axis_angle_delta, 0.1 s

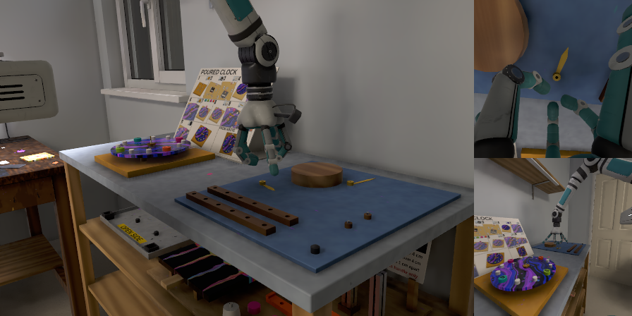R 605 -33 55, -1 0 -100, -69 73 0, 23, tips 0 -20 133, 113 -37 129, 12 16 133, -11 16 132, -111 -36 131. Base. Camera 19 -708 295, 59 77 -24, 79 -61 -4

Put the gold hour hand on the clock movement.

position: -0.3 -0.4 -1.2; rotation: 0.10 -0.38 0.92 1.6; gripper: 2.3; thumb: 0.0 0.0 0.0; index: 0.0 0.0 0.0; middle: 0.0 0.0 0.0; ring: 0.0 0.0 0.0; little: -0.2 -0.1 -0.3
